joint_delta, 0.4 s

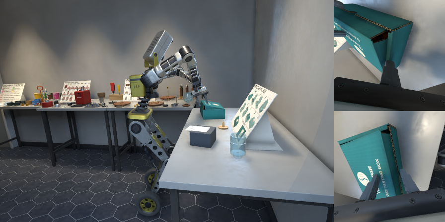R joints 123 6 -128 107 95 -51 3, 427 -9 105, 31 1 -95, -95 -3 -31, 51. L joints 101 57 -121 112 85 -24 58, 485 140 86, 42 -56 -72, 11 82 -57, 0. Torso joints 348. Base. Camera 294 -1537 418, -10 97 -23, 99 9 -6

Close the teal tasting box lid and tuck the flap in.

R420509522398632447338501 L493491494493493497507500 B500500500
